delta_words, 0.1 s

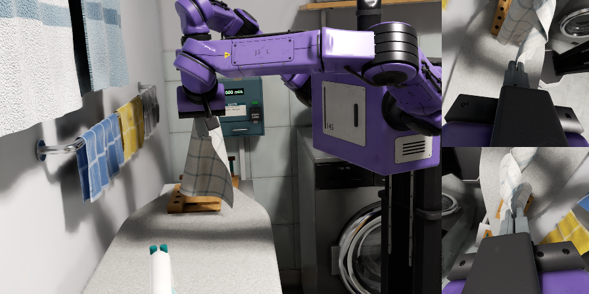R -59 169 1218, 0 100 0, -86 0 -52, 6. L -54 218 1091, -4 75 66, 100 1 5, 2. Base. Camera 612, -2 23 97, 100 7 0

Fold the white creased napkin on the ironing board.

R right 3 up 1 cw 8 L right 1 up 17 near 13 tipnear 11 cw 2 tipright 1 close 2 B500500500
